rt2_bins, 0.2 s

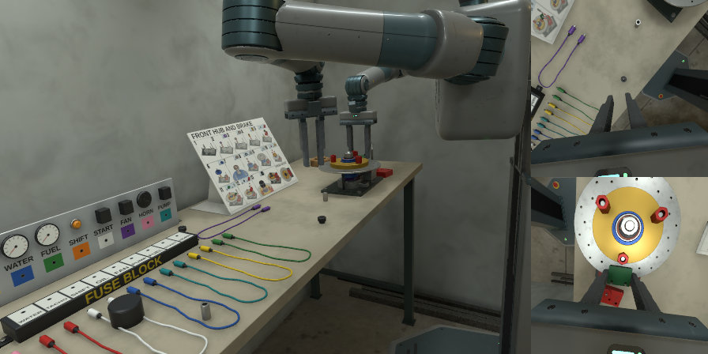R 397 -311 102, 0 0 -100, 99 -17 0, 51. L 428 163 185, 0 1 -100, -83 -56 0, 28. Base. Camera 130 1095 394, 42 -88 -24, -91 -41 -9

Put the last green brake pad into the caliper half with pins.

0 128 128 128 128 129 128 131 128 128 128 128 128 128 199 128 128 128
